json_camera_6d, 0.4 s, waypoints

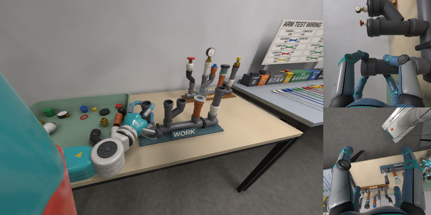R 352 -135 83, 0 84 55, -73 -37 57, 126, tips 0 -73 123, 72 0 123, 0 72 123, -72 0 123. L -60 9 429, 30 -52 80, 67 71 21, 46, tips 0 27 122, 33 0 122, 0 -33 122, -27 0 122. Base. Head 43 33. Camera 398, 0 -84 -55
{"right": {"position": [0.352, -0.135, 0.083], "rotation": [-0.681, 0.400, -0.614, -0.733, -0.372, 0.570], "gripper": 0.126, "thumb": [0.000, -0.073, 0.123], "index": [0.072, 0.000, 0.123], "middle": [0.000, 0.072, 0.123], "ring": [-0.072, 0.000, 0.123]}, "left": {"position": [-0.060, 0.009, 0.429], "rotation": [0.674, -0.473, -0.567, 0.672, 0.711, 0.207], "gripper": 0.046, "thumb": [0.000, 0.027, 0.122], "index": [0.033, 0.000, 0.122], "middle": [0.000, -0.033, 0.122], "ring": [-0.027, 0.000, 0.122]}, "base": [0.000, 0.000, 0.000], "head": [0.749, 0.579]}

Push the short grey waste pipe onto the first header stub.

{"right": {"position": [0.352, -0.135, 0.083], "rotation": [-0.681, 0.399, -0.615, -0.733, -0.372, 0.570], "gripper": 0.126, "thumb": [0.000, -0.073, 0.123], "index": [0.072, 0.000, 0.123], "middle": [0.000, 0.072, 0.123], "ring": [-0.072, 0.000, 0.123]}, "left": {"position": [-0.061, 0.015, 0.438], "rotation": [0.675, -0.473, -0.566, 0.672, 0.711, 0.207], "gripper": 0.032, "thumb": [0.000, 0.004, 0.111], "index": [-0.001, -0.001, 0.106], "middle": [0.002, 0.002, 0.106], "ring": [0.005, -0.001, 0.105]}, "base": [0.000, 0.000, 0.001], "head": [0.749, 0.579]}
